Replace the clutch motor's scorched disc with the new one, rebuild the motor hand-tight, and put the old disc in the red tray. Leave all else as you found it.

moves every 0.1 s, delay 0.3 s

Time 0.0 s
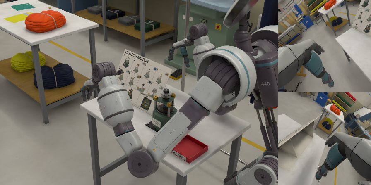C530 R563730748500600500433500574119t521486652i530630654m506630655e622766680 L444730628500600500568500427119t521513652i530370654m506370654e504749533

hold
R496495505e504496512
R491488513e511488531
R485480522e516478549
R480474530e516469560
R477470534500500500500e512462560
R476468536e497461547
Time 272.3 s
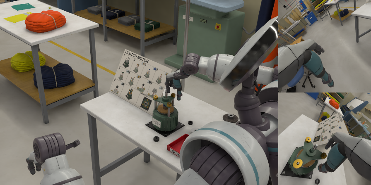C530 R547743672500600500449500586049t521510653i522605654m509554593e669690607 L411730492500600500569499427119t521513652i530370654m506370654e472749398

R500500500
hold
R496500505
R488500514
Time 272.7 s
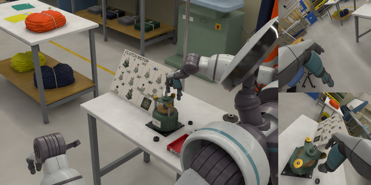C530 R547743672500600500449500586048t521510653i522605654m509554593e669690607 L412730492500600500569500427119t521513652i530370654m506370654e472749398

R481501518e477503507
R476501513
R478500510
R483500513t500504500
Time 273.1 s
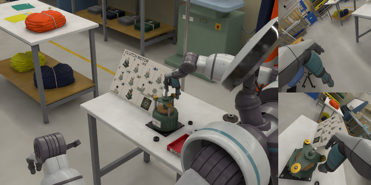C530 R544742675500600500449500586048t521510653i522605654m509554593e666691608 L412730491500600500569500427119t521513652i530370654m506370654e472749398

R492499518t503509501
R500499522t504516501
R510501519t498515500
R520502511t494511499
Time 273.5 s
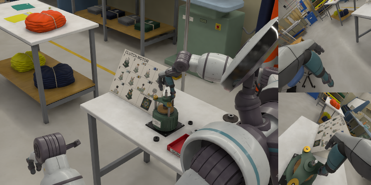C530 R537743680501600499449501586060t521499653i522605654m509554593e656692611 L412730491500600500569500427119t521513652i530370654m506370654e472749398

R524502501t492506499
R520501489t493500500
R514497486t494494500
R508491490t497489501
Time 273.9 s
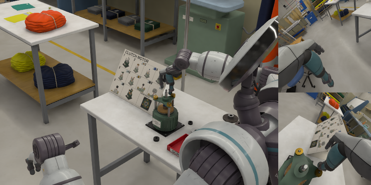C530 R540743686501600500450501586039t525520653i522605654m509554593e656692611 L411730492500600500569499427119t521513652i530370654m506370654e472749398

R504487492t501487501e510491499
R503488489
R504494482t503496500
R505500475t503499500
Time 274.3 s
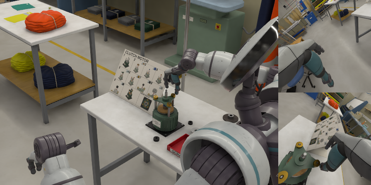C530 R546740682500600500449500586043t518516653i522605654m509554593e663691609 L412730492500600500569500427119t521513652i530370654m506370654e472749398

R504508477
R502515487
R500515497
hold
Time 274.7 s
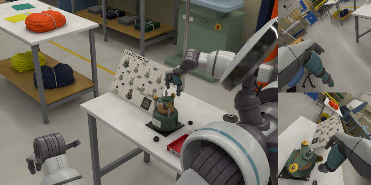C530 R547738674500600501449500586048t521510653i522605654m509554593e667688608 L412730492500600500569500427119t521513652i530370654m506370654e472749398

hold
hold
hold
R499500500500485500500t500503497i500496494
